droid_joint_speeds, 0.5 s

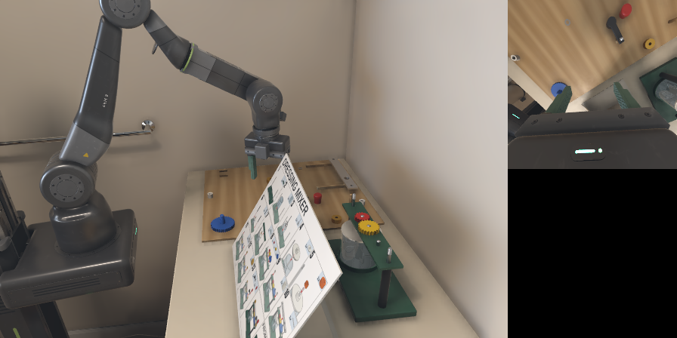R joints -4 35 86 3 57 -51, 559 -21 161, 4 5 -100, 80 -61 0, 80. Torso joints 531. Base. Camera 332 -893 632, 19 88 -44, 97 -23 -5

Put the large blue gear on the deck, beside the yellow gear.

[-0.17, -0.11, 0.67, -0.08, -0.53, 0.52, 0.27, 0.000, 0.000, 0.000, 0.000]
